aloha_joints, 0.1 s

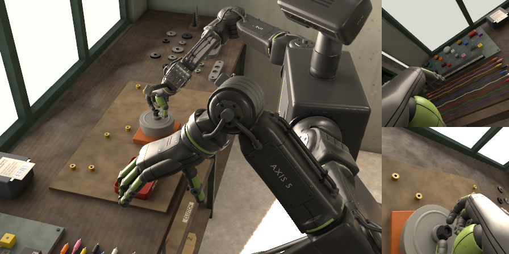R joints 91 52 -107 114 49 -88 113, 482 -279 108, 0 1 -100, 71 -71 0, 16, tips 17 25 106, 17 69 107, 6 44 74, -10 41 66, -21 39 60. L joints 31 101 17 106 103 -98 19, 326 440 457, 0 0 -100, -100 0 0, 96, tips 15 12 123, 21 -106 124, 4 -106 125, -13 -107 122, -28 -104 102. Torso joints 396. Base. Camera 227 951 976, 9 -80 -59, -99 -12 1
[0.541, 1.754, 0.302, 1.847, 1.802, -1.705, 0.329, 1.00, 0.015, 0.012, 0.123, 0.021, -0.106, 0.124, 0.004, -0.106, 0.125, -0.013, -0.107, 0.122, -0.028, -0.104, 0.102, 1.594, 0.914, -1.875, 1.993, 0.854, -1.529, 1.973, 0.17, 0.017, 0.025, 0.106, 0.017, 0.069, 0.107, 0.006, 0.044, 0.074, -0.010, 0.041, 0.066, -0.021, 0.039, 0.060, 0.396, 0.000, 0.000, 0.000]

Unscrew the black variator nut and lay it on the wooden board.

[0.546, 1.747, 0.300, 1.852, 1.797, -1.709, 0.332, 1.00, 0.015, 0.012, 0.123, 0.021, -0.106, 0.124, 0.004, -0.106, 0.125, -0.013, -0.107, 0.122, -0.028, -0.104, 0.102, 1.545, 0.754, -1.805, 1.812, 1.037, -1.800, 2.354, 0.17, 0.018, 0.025, 0.107, 0.017, 0.069, 0.107, 0.006, 0.044, 0.074, -0.010, 0.041, 0.066, -0.021, 0.039, 0.060, 0.398, 0.000, 0.000, 0.000]
